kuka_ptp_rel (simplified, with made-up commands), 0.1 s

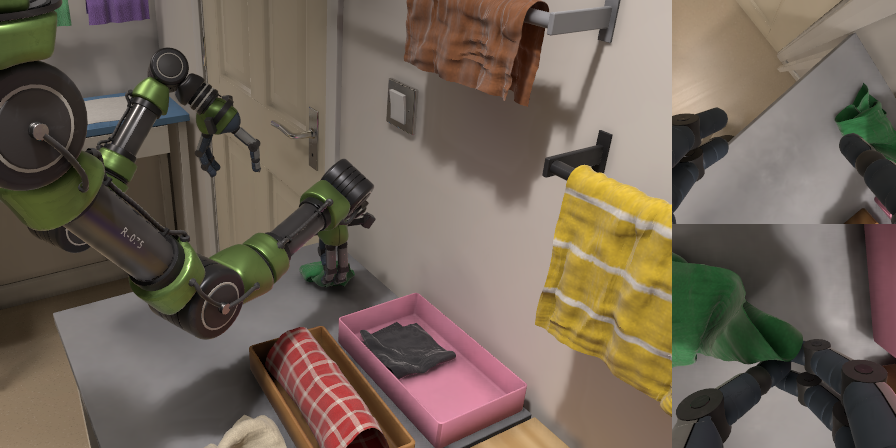R joints -23 29 74 33 -80 122, 612 64 80, 2 0 -100, -16 -99 0, 0, tips 0 -4 145, 12 5 147, -12 -2 146. L joints 26 11 123 44 -99 127, 533 338 223, 26 0 -97, 68 -71 18, 79, tips 0 49 145, 12 -48 146, -12 -47 147. Torso joints 636. Base. Camera 46 -898 796, 45 76 -47, 86 -50 2

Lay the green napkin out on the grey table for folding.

R: PTP_REL {A1 -0.46, A2 -0.44, A3 2.22, A4 -0.36, A5 -0.06, A6 1.21}
L: GRIP(79.4)
